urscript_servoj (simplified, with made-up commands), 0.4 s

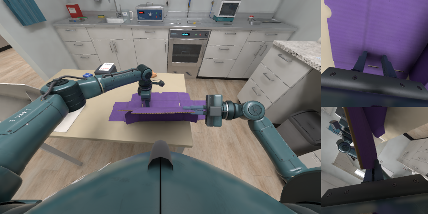R joints 4 39 -8 123 104 -61 79, 376 -98 973, 18 96 -19, -70 -1 -71, 3. L joints 76 14 -90 61 79 -80 -42, 560 75 815, 1 -1 -100, -100 1 -1, 40. Torso joints 370. Base. Head 0 49. Camera 106 0 1295, 66 0 -75, 0 -100 0
right: servoj([0.0725, 0.6783, -0.1480, 2.1462, 1.8209, -1.0575, 1.3807])
right: rq_move(249)
left: servoj([1.3303, 0.2404, -1.5622, 1.0680, 1.3862, -1.4035, -0.7375])
left: rq_move(162)
set_torso([0.370])
set_base([0.000, 0.000, 0.0000])
set_head([-0.0002, 0.8485])

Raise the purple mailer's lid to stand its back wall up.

right: servoj([-0.0730, 0.6746, -0.0672, 2.2375, 1.8393, -1.0464, 1.2870])
right: rq_move(186)
left: servoj([1.3146, 0.2412, -1.5705, 1.0687, 1.3787, -1.3873, -0.7346])
left: rq_move(160)
set_base([0.000, 0.000, -0.0001])
set_head([0.0023, 0.8480])
